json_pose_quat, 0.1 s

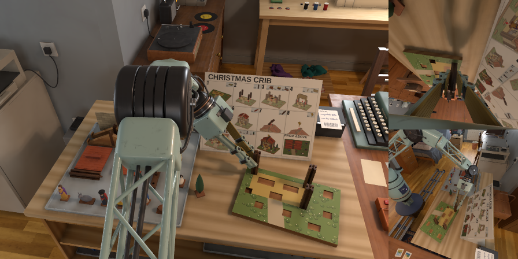R 942 -146 81, -15 -69 -71, 98 -21 -1, 21. Base. Camera 184 -90 888, 73 13 -67, 16 -99 -2
{"arm": {"position": [0.942, -0.146, 0.081], "rotation": [0.235, 0.718, 0.584, -0.298], "gripper": 0.021}, "base": [0.000, 0.000, 0.000]}

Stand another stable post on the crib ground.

{"arm": {"position": [0.942, -0.146, 0.080], "gripper": 0.033}}
